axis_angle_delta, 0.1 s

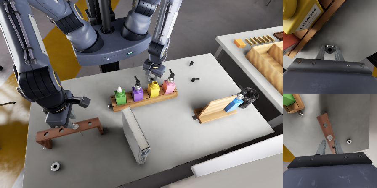R 522 -321 167, 0 0 -100, 92 -39 0, 28. L 364 119 16, 0 1 -100, -84 -55 0, 30. Base. Camera 826 -215 693, -48 28 -83, 44 90 5

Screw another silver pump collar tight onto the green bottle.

right position: 0.0 0.0 0.0; rotation: -0.90 -0.44 0.01 0.1
left position: 0.0 -0.1 2.6; rotation: 0.01 0.02 1.00 4.0; gripper: 2.0
base: 0.0 0.0 0.0
